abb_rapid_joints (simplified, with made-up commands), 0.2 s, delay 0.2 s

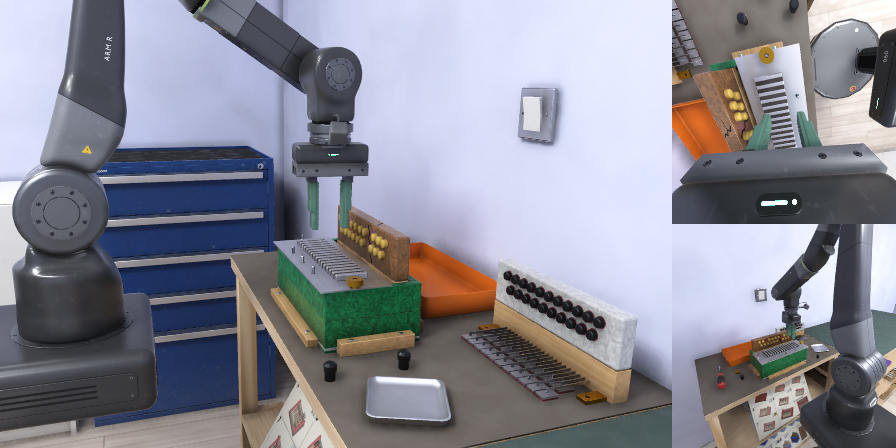R joints -4 20 102 0 58 100, 443 -35 179, 0 0 -100, -100 10 0, 37. Torso joints 487. Base. Camera 161 -893 387, 32 92 -23, 95 -32 1
MoveAbsJ [-4.4,20.3,102.2,0.2,57.5,100.0], v10, fine, tool0;
g_MoveTo 36.7;
Set_torso [486.8];
Set_base [0.0,0.0,0.0];

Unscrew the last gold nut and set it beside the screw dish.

MoveAbsJ [3.7,22.9,100.5,-0.2,56.7,134.9], v200, fine, tool0;
